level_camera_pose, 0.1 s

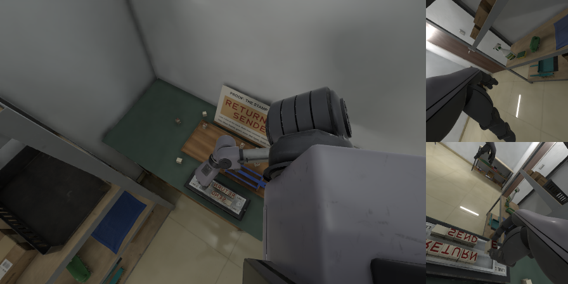R -22 850 181, -2 100 -4, -72 -4 -69, 5, tips 14 31 124, 22 59 125, 5 44 63, -12 42 56, -28 40 51. L -149 818 -325, -3 94 -34, 96 12 25, 96, tips 15 12 123, 26 -105 124, 5 -106 125, -16 -106 122, -40 -102 103. Base. Head -83 66. Camera 1750, 0 91 41, 100 0 0
R495712295498600496428496431005t500500500i500500500m500500500r500500500l500500500 L463704169497594466596512525096t500500500i500500500m500500500r500500500l500500500 B500500500 E500500

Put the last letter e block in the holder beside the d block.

R496713290498600496426496432000t503514496i499486495
